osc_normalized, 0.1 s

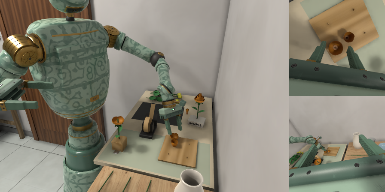R 345 -343 399, 77 64 -7, 64 -77 -5, 110. L 546 149 68, 38 -17 -91, -41 -91 1, 56. Base. Camera 879 -581 626, -52 74 -42, 82 58 -1

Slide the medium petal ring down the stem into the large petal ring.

[0.000, 0.000, 0.000, 0.000, 0.000, 0.000, -1.00, 0.002, 0.000, -0.035, 0.000, 0.000, 0.000, -0.01, 0.000, 0.000, 0.000]
